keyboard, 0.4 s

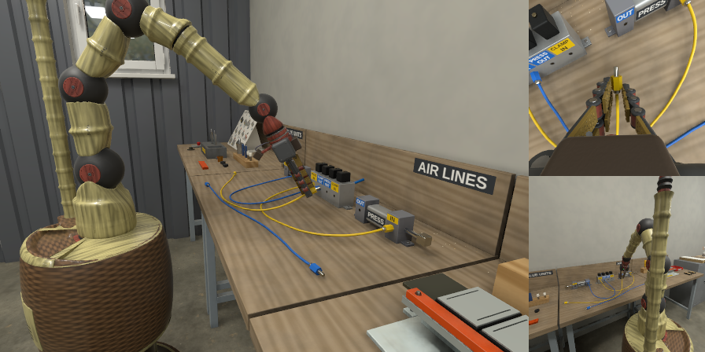R 130 274 888, 48 88 5, -9 10 -99, 16. Base. Camera 365, 0 25 97, 100 0 0

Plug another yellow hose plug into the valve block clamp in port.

> d33 f22 w60 k7 q18 j16 x16
